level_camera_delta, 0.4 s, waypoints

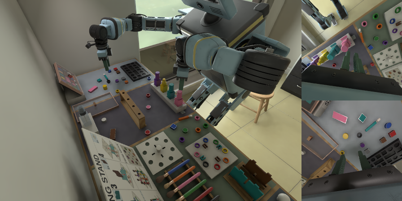R -283 510 860, 2 100 -1, -6 1 100, 40. L 134 488 618, 0 100 0, -24 0 -97, 12. Base. Camera 666, -2 68 73, 100 3 0

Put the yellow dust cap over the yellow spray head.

R459591476500504501500 L498503391499500499500
